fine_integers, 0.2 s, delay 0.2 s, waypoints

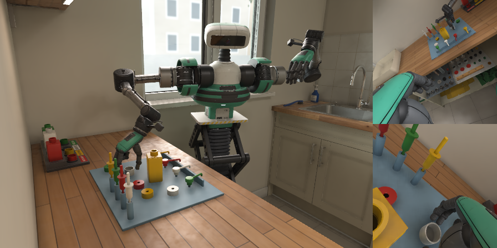R 400 -514 31, 0 0 -100, 36 -93 0, 47, tips 15 15 124, 23 78 126, 6 77 126, -10 41 66, -22 39 60. L 299 236 337, 0 0 -100, -46 89 0, 96, tips 15 12 123, 21 -106 124, 4 -106 125, -13 -107 122, -28 -104 102. Base. Camera 1294 -510 438, -94 23 -26, 24 97 0
39978,-51370,3124,30876,5747,17,4737,1517,1529,12423,2316,7786,12575,578,7746,12567,-1024,4051,6559,-2175,3869,5979,29855,23585,33736,7477,-30490,22,9600,1507,1200,12308,2108,-10566,12423,400,-10620,12530,-1252,-10690,12154,-2813,-10438,10221,0,0,0

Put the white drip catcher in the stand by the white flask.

39960,-51298,3144,30854,5745,-65,3407,1517,2379,12423,2416,6886,12575,678,6846,12567,-1030,4062,6516,-2170,3972,5846,29904,23652,33747,7509,-30465,3,9600,1507,1200,12308,2108,-10566,12423,400,-10620,12530,-1252,-10690,12154,-2813,-10438,10221,10,30,-5
